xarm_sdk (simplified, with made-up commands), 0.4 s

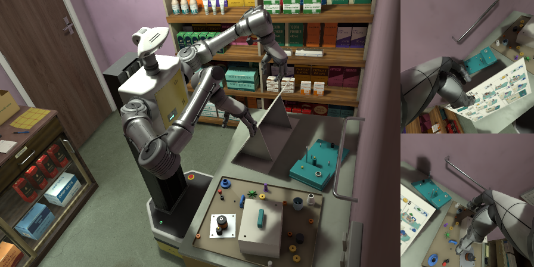R 511 -119 347, 0 0 -100, 100 0 0, 104, tips 9 -10 133, 25 112 135, 7 113 135, -11 113 131. L 534 182 396, -30 2 -95, -95 7 30, 40, tips 14 -23 134, 25 -79 135, 6 -79 135, -11 -43 71. Base. Camera 961 -970 1168, -46 61 -65, 87 46 -18
right.set_servo_cartesian([510.7, -119.4, 347.5, -179.9, 0.1, 90.0])
right.set_gripper_position(850)
right.move_thumb(8.8, -10.0, 133.1)
right.move_index(24.9, 112.2, 134.9)
right.move_middle(6.5, 112.7, 135.3)
right.move_ring(-11.4, 113.1, 131.3)
left.set_servo_cartesian([534.5, 182.2, 395.9, 162.5, -0.2, -94.2])
left.set_gripper_position(329)
left.move_thumb(14.0, -22.7, 134.1)
left.move_index(25.4, -78.8, 135.3)
left.move_middle(6.4, -79.3, 135.0)
left.move_ring(-10.8, -43.3, 71.2)
base.move(0.0, 0.0, 0.0)

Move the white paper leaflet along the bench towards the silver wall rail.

right.set_servo_cartesian([510.7, -119.2, 347.5, -179.9, 0.1, 90.0])
left.set_servo_cartesian([544.5, 179.9, 372.0, 162.5, -0.2, -94.2])
left.set_gripper_position(333)
left.move_thumb(13.6, -22.5, 134.1)
left.move_index(25.4, -79.0, 135.4)
left.move_middle(6.4, -79.5, 135.1)
left.move_ring(-10.1, -43.4, 71.4)
